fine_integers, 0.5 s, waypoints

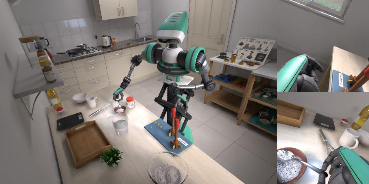R 412 -351 62, 22 20 -95, 82 -57 7, 1, tips 18 34 106, 19 56 108, 7 44 67, -10 41 59, -21 40 54. L 296 240 141, 79 22 -57, 27 -96 -1, 38, tips 15 -10 124, 15 -83 125, 6 -43 74, -10 -40 66, -21 -39 60. Base. Camera 1156 683 855, -61 -62 -49, -67 73 -8
41243,-35122,6200,-26834,-14107,-4558,78,1801,3432,10607,1881,5646,10805,674,4374,6683,-1029,4122,5942,-2126,3994,5416,29581,23953,14073,-26509,-3545,-13833,3796,1490,-1038,12410,1509,-8345,12516,624,-4323,7375,-972,-4028,6610,-2148,-3901,5970,0,0,0

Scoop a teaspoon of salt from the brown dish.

40128,-36278,7389,-29286,-15619,2601,24,1869,3740,10415,1935,5249,10573,674,4374,6883,-1022,4120,6124,-2126,3994,5515,29597,23961,14094,-26512,-3548,-13834,3766,1485,-1025,12408,1490,-8328,12517,626,-4311,7366,-975,-4040,6590,-2116,-3911,5916,-6,15,0
